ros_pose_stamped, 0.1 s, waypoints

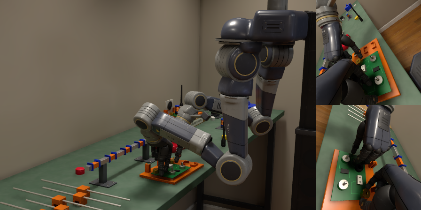R 373 27 38, 0 0 -100, 51 86 0, 13, tips 16 26 124, 15 65 125, 7 44 70, -10 42 62, -21 40 56. L 348 128 37, 1 -1 -100, -12 99 -1, 13, tips 14 -24 126, 15 -60 126, 6 -44 74, -10 -40 66, -21 -39 60. Base. Camera -312 1389 533, 47 -86 -19, -88 -48 1
right_pose: {position: {x: 0.3726, y: 0.0274, z: 0.0381}, orientation: {x: -0.266, y: -0.964, z: -0.001, w: 0.001}}
right_gripper: {position: 0.0132}
right_thumb: {thumb_x: 0.0164, thumb_y: 0.0263, thumb_z: 0.1240}
right_index: {index_x: 0.0153, index_y: 0.0647, index_z: 0.1252}
right_middle: {middle_x: 0.0068, middle_y: 0.0444, middle_z: 0.0699}
right_ring: {ring_x: -0.0097, ring_y: 0.0418, ring_z: 0.0622}
right_little: {little_x: -0.0211, little_y: 0.0404, little_z: 0.0564}
left_pose: {position: {x: 0.3476, y: 0.1280, z: 0.0368}, orientation: {x: -0.060, y: 0.998, z: -0.006, w: 0.006}}
left_gripper: {position: 0.0131}
left_thumb: {thumb_x: 0.0143, thumb_y: -0.0237, thumb_z: 0.1261}
left_index: {index_x: 0.0154, index_y: -0.0599, index_z: 0.1264}
left_middle: {middle_x: 0.0064, middle_y: -0.0437, middle_z: 0.0739}
left_ring: {ring_x: -0.0098, ring_y: -0.0398, ring_z: 0.0664}
left_little: {little_x: -0.0212, little_y: -0.0388, little_z: 0.0597}
base: {forward: 0.0000, left: 0.0000, turn_left: 0.000}

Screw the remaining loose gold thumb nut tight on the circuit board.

right_pose: {position: {x: 0.3732, y: 0.0273, z: 0.0379}, orientation: {x: -0.265, y: -0.964, z: -0.001, w: 0.001}}
right_gripper: {position: 0.0079}
right_thumb: {thumb_x: 0.0003, thumb_y: 0.0311, thumb_z: 0.1240}
right_index: {index_x: 0.0298, index_y: 0.0597, index_z: 0.1253}
right_middle: {middle_x: 0.0068, middle_y: 0.0443, middle_z: 0.0690}
right_ring: {ring_x: -0.0098, ring_y: 0.0418, ring_z: 0.0618}
right_little: {little_x: -0.0211, little_y: 0.0404, little_z: 0.0559}
left_pose: {position: {x: 0.3476, y: 0.1288, z: 0.0221}, orientation: {x: -0.062, y: 0.998, z: 0.001, w: 0.000}}
left_gripper: {position: 0.0090}
left_thumb: {thumb_x: 0.0153, thumb_y: -0.0320, thumb_z: 0.1245}
left_index: {index_x: 0.0145, index_y: -0.0694, index_z: 0.1283}
left_middle: {middle_x: 0.0063, middle_y: -0.0437, middle_z: 0.0739}
left_ring: {ring_x: -0.0098, ring_y: -0.0398, ring_z: 0.0665}
left_little: {little_x: -0.0210, little_y: -0.0388, little_z: 0.0590}
